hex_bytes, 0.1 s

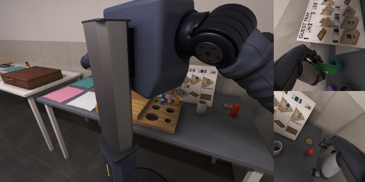R 532 251 631, 0 100 0, 57 0 82, 54, tips 15 12 124, 24 82 126, 7 81 126, -10 41 66, -22 39 60. L 88 356 1071, 13 88 46, -97 21 -14, 24, tips 15 -26 124, 21 -65 125, 4 -65 125, -13 -59 121, -28 -61 109. Base. Camera 534, -1 43 90, 100 2 0

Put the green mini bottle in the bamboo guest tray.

8008008008008008006EF8008008008008008008008008008008008008008008008808247C87A97D9741E8D800800800800800800800800800800800800800800800800800800
